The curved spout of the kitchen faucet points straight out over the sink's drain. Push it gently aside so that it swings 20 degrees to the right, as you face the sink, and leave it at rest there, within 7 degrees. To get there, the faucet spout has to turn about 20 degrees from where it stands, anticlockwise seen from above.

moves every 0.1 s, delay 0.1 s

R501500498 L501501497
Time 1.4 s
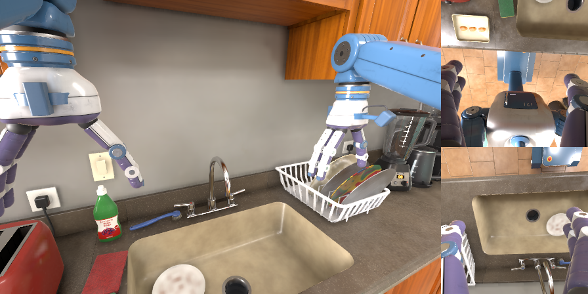C518 R570546351503600495408501461126t500425646i512574647m488574647e580515274 L454534305500600500592500540126t500575645i512426647m488426647e466512230

R497500501501501501500
R489507507504501502500
R480514515507501503500
R472517522509501504500
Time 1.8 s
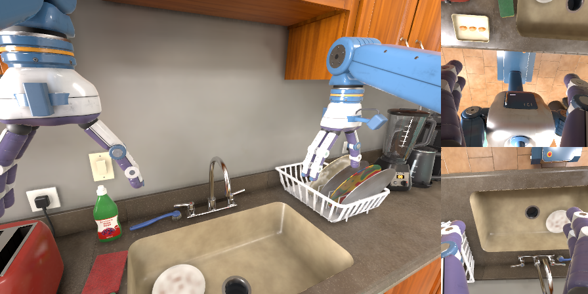C518 R567547354501600499408500461126t500425646i512574647m488574647e579515275 L454533305500600500592500540126t500575645i512426647m488426647e466512230

R467520527510501504500
R465522529511501504500
R465523530511501504500
R465523530511501505500 L501500496
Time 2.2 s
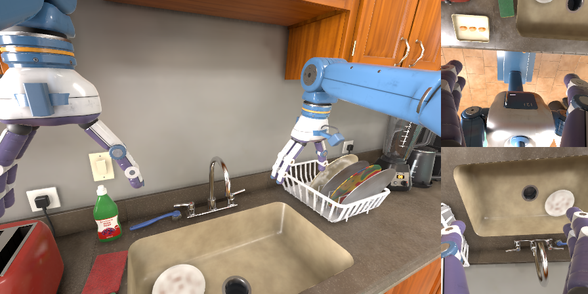C518 R553556367496599513407501463126t500425646i512574647m488574647e574515277 L454533305500600500592500540126t500575645i512426647m488426647e466512230

R465523531511501505500
R466523531511501505500
R466524531511501505500
R466524532511501505500
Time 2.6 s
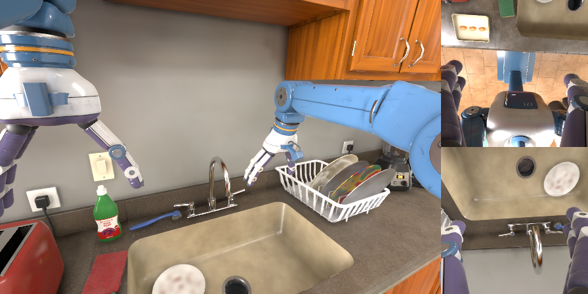C518 R538566382491596527407501464126t500425646i512574647m488574647e567515282 L454533305500600500592500540126t500575645i512426647m488426647e466512230

R467524532511501505500
R468525532511501505500
R471524531511501505500
R475523529511501504500
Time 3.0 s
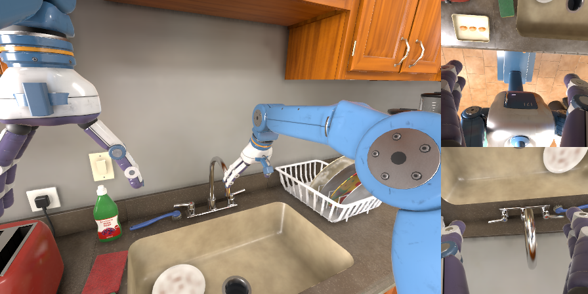C518 R523576397486590541406501466126t500425646i512574647m488574647e558519289 L454533305500600500592500540126t500575645i512426647m488426647e466512230

R482519523508501504500
R489515517506501503500
R495509510
hold
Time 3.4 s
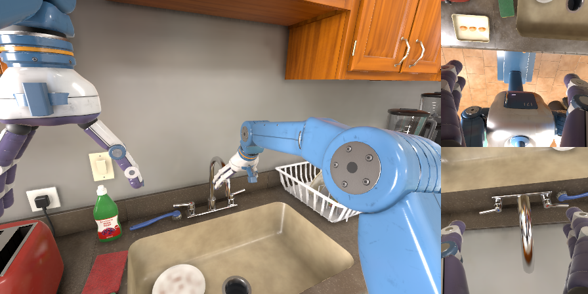C518 R516584407483585549406500467126t500425646i512574647m488574647e552523295 L454533305500600500592500540126t500575645i512426647m488426647e466512229

hold
hold
hold
hold
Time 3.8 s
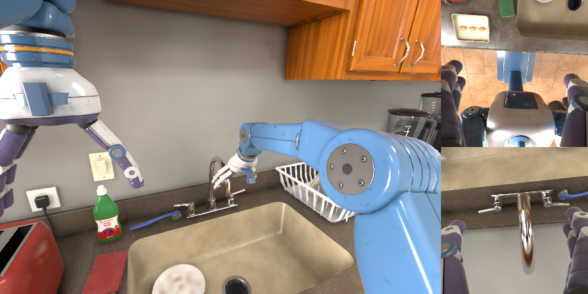C518 R516584408482585550406500467126t500425646i512574647m488574647e551524296 L454533305500600500592500540126t500575645i512426647m488426647e466512230

hold
R502498497
R502498496
hold
hold
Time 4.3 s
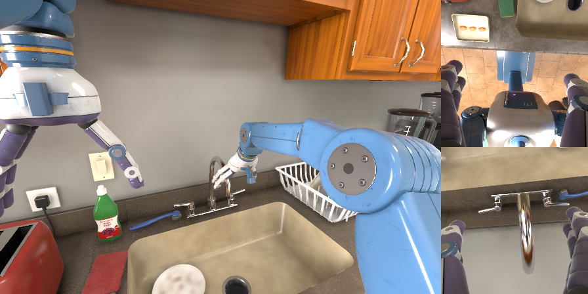C518 R516584407482585550406500467126t500425646i512574647m488574647e551524296 L454533305500600500592500540126t500575645i512426647m488426647e466512230

hold
R502502501
R502506504
R503512509
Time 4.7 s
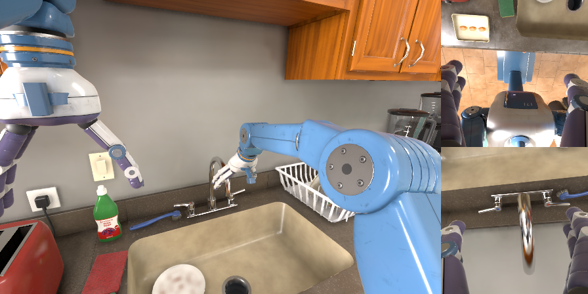C518 R516584408482585550406500467126t500425646i512574647m488574647e551524297 L454533305500600500592500540126t500575645i512426647m488426647e466512230

R504516514501500500500
R506517516
R508515515
R512510511
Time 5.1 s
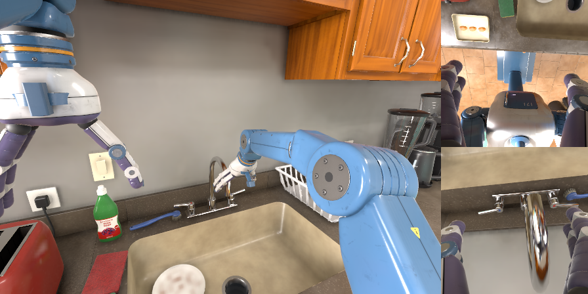C518 R517591415482585550406500467126t500425646i512574647m488574647e550529302 L454533305500600500592500540126t500575645i512426647m488426647e466512230

R515504506
R516501503
R516500502
R516500503
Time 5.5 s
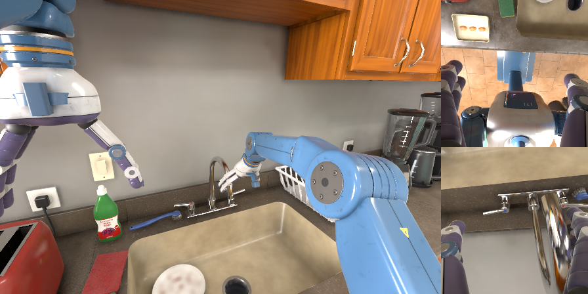C518 R522593419482585550406500466126t500425646i512574647m488575646e552534306 L454533305500600500592500540126t500575645i512426647m488426647e466512230

R516500503
R516500504m500498501
R515500504
R514500504
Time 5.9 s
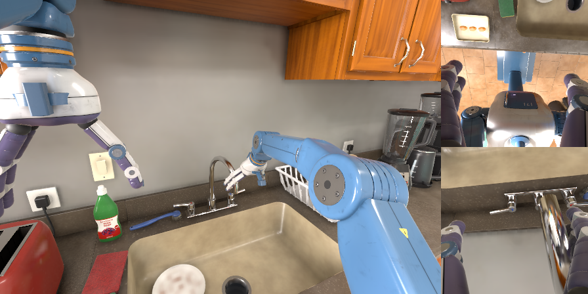C518 R528593422482585550406500466126t500425646i512574647m488575646e554536308 L454533305500600500592500540126t500575645i512426647m488426647e466512230

R514501504500501500500
R512502502m500497501
R510502500
hold
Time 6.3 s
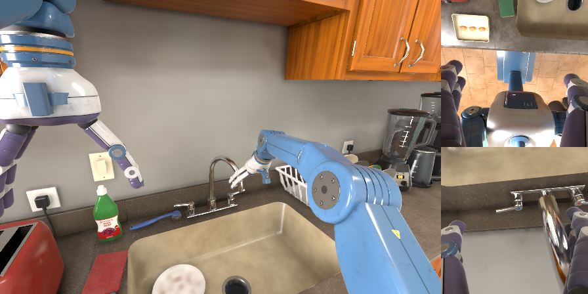C518 R532593425482584551406500466126t500425646i512574647m488574646e555540311 L454533305500600500592500540126t500575645i512426647m488426647e466512230

R504503494499501500500
hold
R502503493
hold
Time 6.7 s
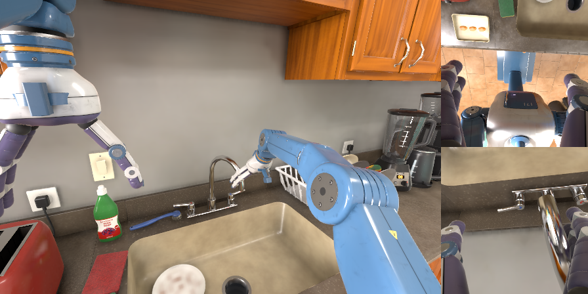C518 R533593426482584551406500467126t500425646i512574647m488573647e555541312 L454533305500600500592500540126t500575645i512426647m488426647e466512230

hold
R499500489m500499501
R497495484
R496487474500500500500m500501500
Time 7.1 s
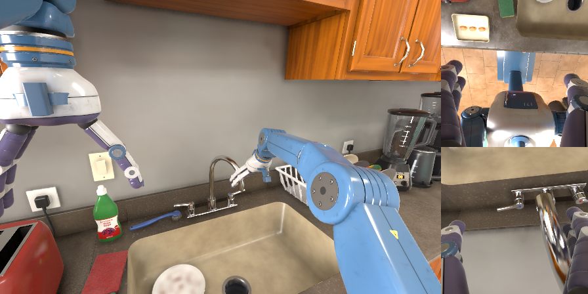C518 R532592425482584551406500467126t500425646i512574647m488573647e555541311 L454533305500600500592500540126t500575645i512426647m488426647e466512230

R498477465
R503469461
R507465460
R509467463
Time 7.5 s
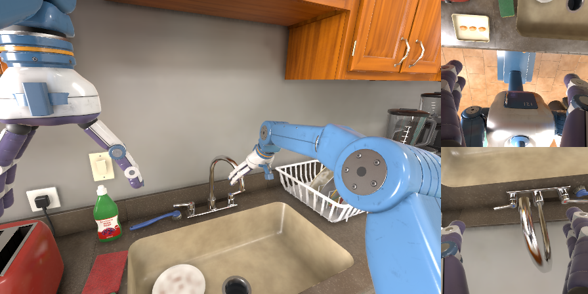C518 R531582413482584551406500466126t500425646i512574647m488574647e560528301 L454533305500600500592500540126t500575645i512426647m488426647e466512230

R510470468
R509477476
R506486484
R504493491
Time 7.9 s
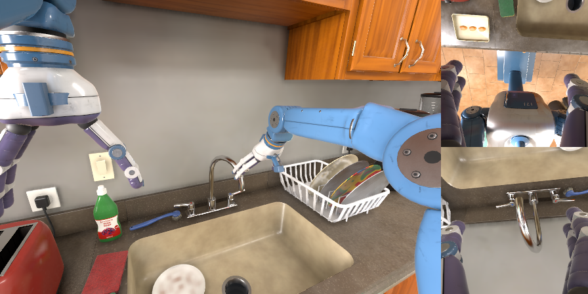C518 R533571402482584551406500466126t500425646i512574647m488574647e566519289 L454533305500600500592500540126t500575645i512426647m488426647e466512230

hold
hold
hold
hold
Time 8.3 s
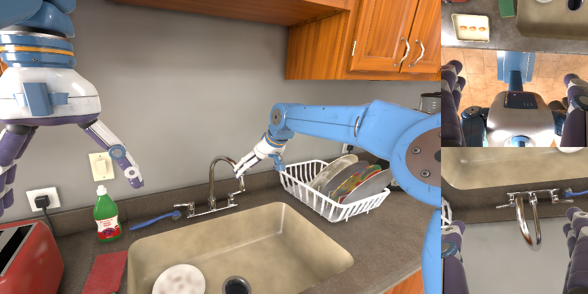C518 R534570400482584551406500467126t500425646i512574647m488574647e567519287 L454533305500600500592500540126t500575645i512426647m488426647e466512230

hold
hold
hold
hold
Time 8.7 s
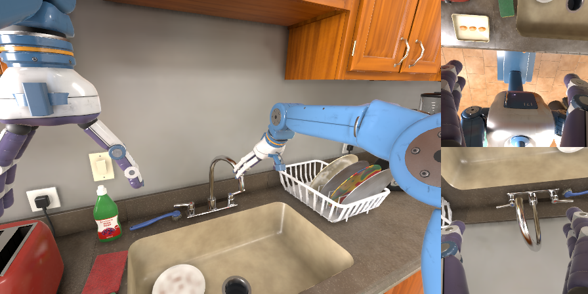C518 R534570400482584551406500467126t500425646i512574647m488574647e567519287 L454533305500600500592500540126t500575645i512426647m488426647e466512230

hold
hold
hold
hold
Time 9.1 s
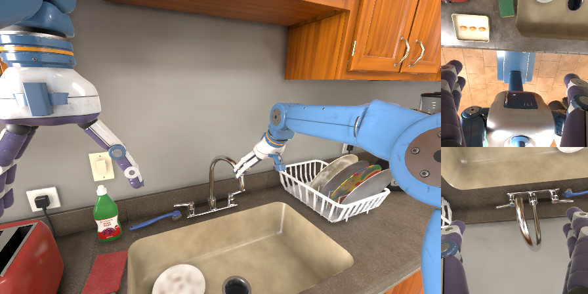C518 R534570400482584551406500466126t500425646i512574647m488574647e567519287 L454533305500600500592500540126t500575645i512426647m488426647e466512230

hold
hold
hold
hold
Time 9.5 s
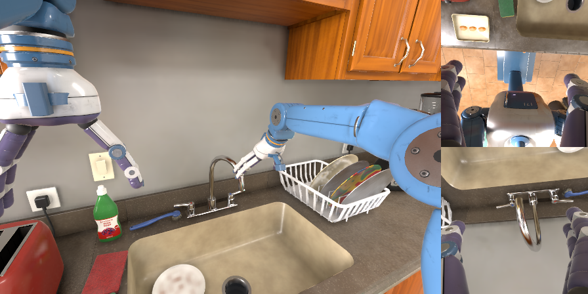C518 R534570400482584551406500466126t500425646i512574647m488574647e567519287 L454533305500600500592500540126t500575645i512426647m488426647e466512230

done
